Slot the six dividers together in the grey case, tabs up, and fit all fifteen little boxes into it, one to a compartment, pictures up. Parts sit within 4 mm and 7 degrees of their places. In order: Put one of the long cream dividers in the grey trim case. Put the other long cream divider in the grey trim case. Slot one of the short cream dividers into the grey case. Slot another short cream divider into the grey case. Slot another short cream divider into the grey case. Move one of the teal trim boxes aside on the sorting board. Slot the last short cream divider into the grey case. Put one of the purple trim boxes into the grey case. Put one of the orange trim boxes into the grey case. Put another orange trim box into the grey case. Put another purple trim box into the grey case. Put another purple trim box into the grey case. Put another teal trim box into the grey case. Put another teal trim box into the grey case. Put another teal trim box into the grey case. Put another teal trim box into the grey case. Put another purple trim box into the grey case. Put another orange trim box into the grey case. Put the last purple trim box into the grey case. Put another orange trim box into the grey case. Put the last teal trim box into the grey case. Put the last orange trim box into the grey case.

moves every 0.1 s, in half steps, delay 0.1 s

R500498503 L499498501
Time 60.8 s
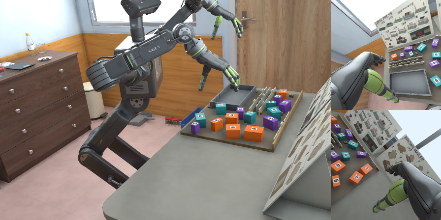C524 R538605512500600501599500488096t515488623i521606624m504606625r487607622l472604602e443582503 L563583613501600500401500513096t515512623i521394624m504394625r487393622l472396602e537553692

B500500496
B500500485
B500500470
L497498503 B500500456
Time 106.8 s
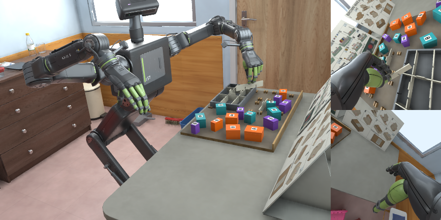C524 R466605489500600501580500440096t515488623i521606624m504606625r487607622l472604602e380582528 L586638610501600495488505599000t515459624i524446626m506446625r491460558l479459553e568590709

L416504485499574501500e516502471
L430508487499562501500r500499499e516500468
L453514492499542501500e513506474
L473516497499524501500e508504483
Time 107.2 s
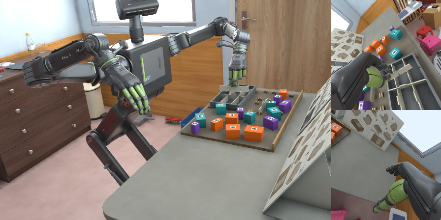C524 R466605489500600501580501440096t515488623i521606624m504606625r487607622l472604602e380582528 L568638606499600494542505591000t515459624i524446626m506445625r490459557l478458551e571591703

L489510500499512501500r500498499e504502490
hold
hold
hold
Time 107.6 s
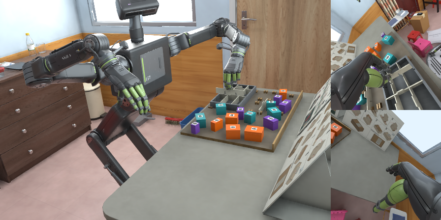C524 R466605489500600501580500440096t515488623i521606624m504606625r487607622l472604602e380582528 L565641605498600494552506585000t515459624i524446626m506445625r490457556l478458551e572591701

hold
L500510503500498503500
L500520506497496506500
L500522506
L500516503
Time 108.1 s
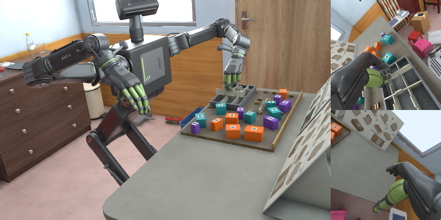C524 R466605489500600501580501440096t515488623i521606624m504606625r487607622l472604602e380582528 L565643606496600493551508586000t515459624i524446626m506445625r490457556l478458551e572593702

L501512501
L500510500
L499510501
L499510501
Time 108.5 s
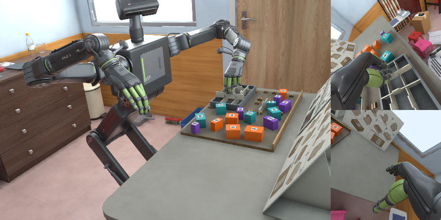C524 R466605489500600501580500440096t515488623i521606624m504606625r487607622l472604602e380582528 L565646606495600493550509586000t515459624i524446626m506445625r490457556l478458551e572594702

hold
hold
hold
L500504503t502483494i498509497m499509496r500500501
L500506503t503476490i497512495m499512494
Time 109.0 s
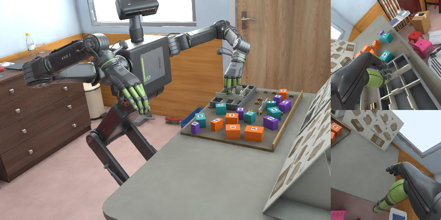C524 R466605489500600501580500440096t515488623i521606624m504606625r487607622l472604602e380582528 L565647606495600493551509586000t515459624i524446626m506445625r490457556l478458551e572594702

L500512503
L501516501t504476489r500500499
L500520503500500500500i497512495
L500522503
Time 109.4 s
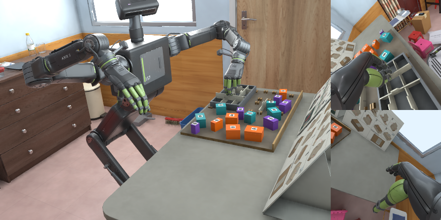C524 R466605489500600501580500440096t515488623i521606624m504606625r487607622l472604602e380582528 L565648605495600492550509586000t515458624i524446625m506446625r490457556l478458551e572595702

L500524503
L499526504
L500526503
L500522503
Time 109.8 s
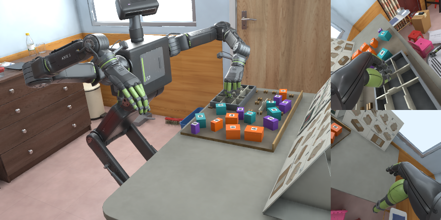C524 R466605489500600501580500440096t515488623i521606624m504606625r487607622l472604602e380582528 L565652606496600492550509586000t516458624i525446625m507446625r490457556l478458551e573596702

L500518503
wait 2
L500514503t502482493i497509496m499509496
L500510503t501494498i499503499m500503499
L500506503t500501500i500499500m500499500
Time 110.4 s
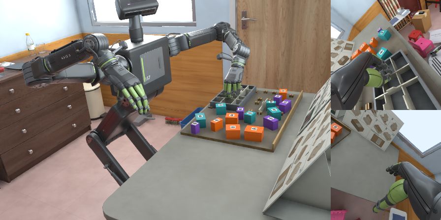C524 R466605489500600501580500440096t515488623i521606624m504606625r487607622l472604602e380582528 L565653606496600492550509586000t515458624i525446625m506446625r490457556l478458551e573597702

L501504501t500503500i500497500m500497500
L501502501t500505500i500495500m500495500
L500496503t500508500i500492500m500492500r500502504l500501504
L500480503i500495500m500495500r500501504l500501503
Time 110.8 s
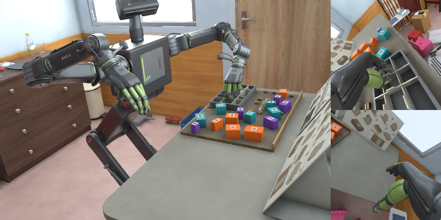C524 R466605489500600501580500440096t515488623i521606624m504606625r487607622l472604602e380582528 L565654606495600493550509586003t515462624i524443625m507443625r490457556l478458551e573597701

L503464500t500506500i499496500m500496500r500502507l501502506e499482499
L514456491500498500500t500512500i499489500m500490500l500501503
L533454479501496499500m500490500r500500504l500500503
L565466459504490498500r500500502l500500502
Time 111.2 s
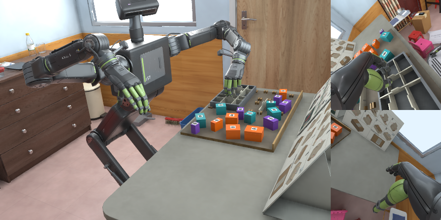C524 R466605489500600501580500440096t515488623i521606624m504606625r487607622l472604602e380582528 L566647605496600492550509586020t515471625i524436625m507436625r490459562l479461556e573594701

L592482441506486497500r500500502l501501502e522486425
L605494430506484497500l501501502e522486411
L609500429506484497500r500500502e517490404
L603506435507484495500
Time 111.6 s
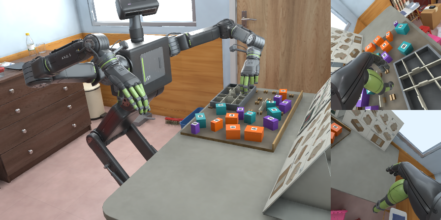C524 R466605489500600501580501440096t515488623i521606624m504606625r487607622l472604602e380582528 L584642593498600496542505591036t515479624i524428625m507428625r490459565l479461559e577591687

L591510442505486494500
L561516461501490496500
L533520482
L514512497500498497500
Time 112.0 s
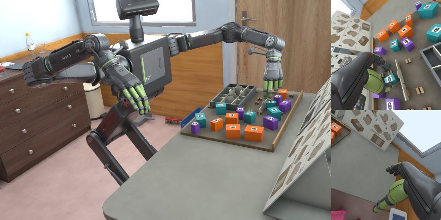C524 R466606488500600501580501440096t515488623i521606624m504606625r487607622l472604602e380582528 L603645581500600500533500594036t515479624i524428625m507428625r490459566l479461559e579593668

L504504501
hold
hold
L499510501
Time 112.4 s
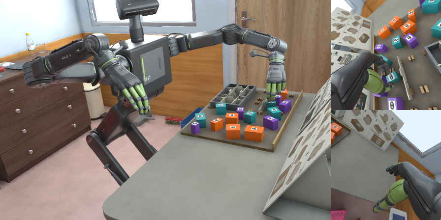C524 R466605489500600501580501440096t515488623i521606624m504606625r487607622l472604602e380582528 L605646580501600500532500595036t515479624i524428625m507428625r490459566l479461559e579594666

L497524503t500499500i500501500
L499528504t500495499i500502499m500502499r500500499
L500526503t500495500i500505500m500505500r500501500
L500514503t500488500i500511500m500512500
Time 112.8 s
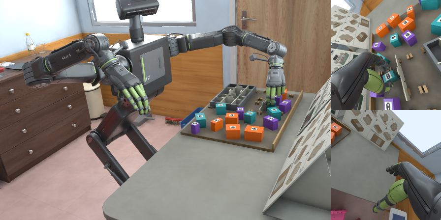C524 R466605489500600501580501440096t515488623i521606624m504606625r487607622l472604602e380582528 L605652580501600500532500595032t515476624i524429625m507429625r490459566l479461559e579596666

L500504503i500510500
Lt500498500i500501500m500501500
Lt501494498i499500499m499500499r500499498l500499499
Lt501492497i499501499m499501498r500500497l501500497
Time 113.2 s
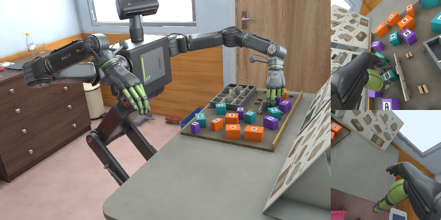C524 R466605489500600501580501440096t515488623i521606624m504606625r487607622l472604602e380582528 L605653580501600500532500595022t515472625i524435626m507435626r490460566l479461559e579597666

L499496501e500494497
L499482501t500493498i500506499m500505498r500500497l501500497e499486499
L499464501r500500497e499480499
L493440507500496500500l500500498e498472511
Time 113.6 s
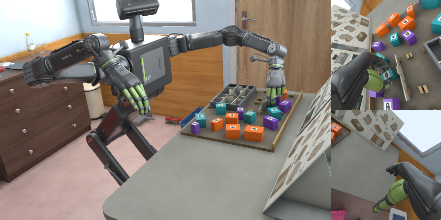C524 R466605489500600501580501440096t515488623i521606624m504606625r487607622l472604602e380582528 L605651580501600500532500595020t515470624i524435625m506435625r491460563l480461556e579596666

L484426512500486500500r499500497l500500498e496458528
L466440526500466500500e491448560
L448464536500448500500i499504499m500504499r500500497l500499498e485444581
L438486541500442500500e479446579
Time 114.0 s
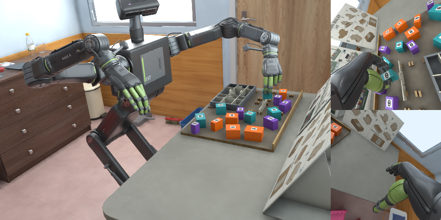C524 R466605488500600501580501440096t515488623i521606624m504606625r487607622l472604602e380582528 L600639583501600500514499599020t515470624i524435625m506435625r490460560l479461554e578587673

L438498538499444501500e476448562
L450508528499458501500t501492498r500499498l500499499e482468540
L468512517499474501500e491488522
L486510509500488503500
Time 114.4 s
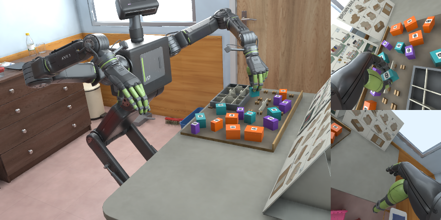C524 R466605489500600501580500440096t515488623i521606624m504606625r487607622l472604602e380582528 L588639590501600499479501598020t515470624i523435625m506435625r491460557l479459552e573577687

Lr499498499l500499499
hold
L499500501500500500500
hold
